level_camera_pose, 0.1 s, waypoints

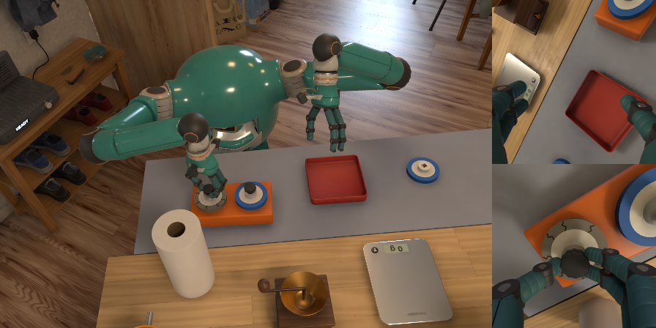R -189 975 783, 0 100 1, 90 1 -44, 22, tips 0 -20 145, 12 19 146, -12 18 146. L 128 874 845, -7 85 -53, -46 45 77, 108, tips 0 63 145, 12 -62 147, -12 -62 147. Base. Camera 1980, -6 75 66, 100 9 0
R453744446500600501590501456022t500500500i500500500m500500500 L532719461493585447454545577108t500500500i500500500m500500500 B500500500

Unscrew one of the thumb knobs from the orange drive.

R453744446500600501591501459008t500506498i500495499m500496499 L532719461492585448454544577108t500501501
